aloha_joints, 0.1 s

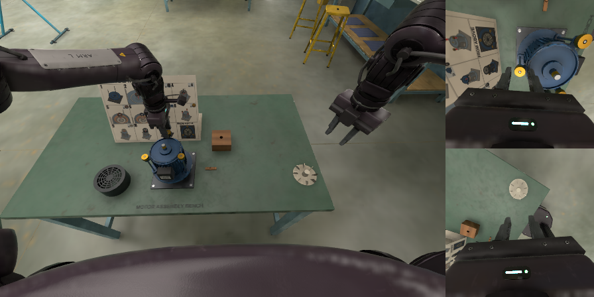R joints 144 59 -143 110 -79 22 9, 440 -348 1079, 0 0 -100, -85 -53 0, 38. L joints 107 26 -127 77 -64 21 -133, 577 198 961, 0 0 -100, -100 6 0, 35. Torso joints 781. Base. Camera 128 -3 1481, 57 -2 -82, -3 -100 0
[1.862, 0.452, -2.215, 1.340, -1.117, 0.365, -2.314, 0.32, 2.517, 1.038, -2.493, 1.919, -1.373, 0.378, 0.155, 0.34, 0.781, 0.000, 0.000, 0.000]

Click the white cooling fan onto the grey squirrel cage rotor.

[1.904, 0.472, -2.201, 1.368, -1.155, 0.379, -2.296, 0.32, 2.459, 1.049, -2.503, 1.913, -1.326, 0.333, 0.160, 0.31, 0.781, 0.000, 0.000, 0.000]
